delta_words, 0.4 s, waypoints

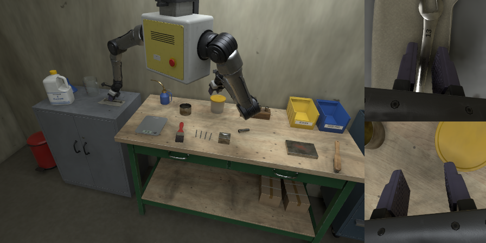R 218 667 1407, -21 86 47, 91 0 41, 46. L -591 840 1638, -48 86 14, 28 0 96, 22. Base. Camera 869, 0 55 84, 100 0 0

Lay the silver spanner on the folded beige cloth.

R right 0 L right 7 up 64 near 1 tipaway 0 open 14
